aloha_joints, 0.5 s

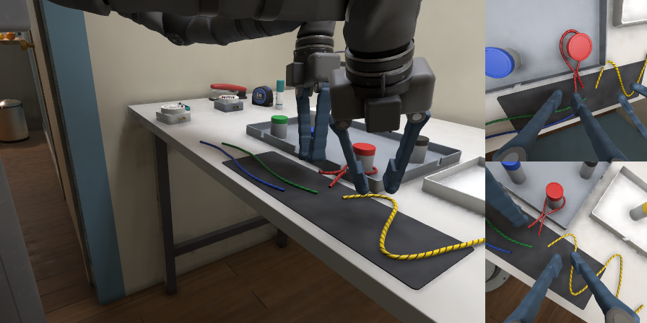R joints 71 1 -54 28 90 -83 -46, 760 -32 858, 20 35 -91, 98 -5 20, 19. L joints 61 14 -51 60 93 -106 91, 675 88 846, 7 -25 -97, 41 -87 26, 19. Camera 657 -457 1042, -17 91 -38, 98 20 2
[1.060, 0.250, -0.898, 1.044, 1.629, -1.845, 1.595, 0.15, 1.240, 0.015, -0.945, 0.497, 1.567, -1.453, -0.807, 0.15]

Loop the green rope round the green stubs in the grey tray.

[0.928, 0.530, -0.949, 1.594, 1.702, -2.007, 1.463, 0.15, 1.269, -0.078, -0.977, 0.448, 1.570, -1.649, -1.136, 0.15]
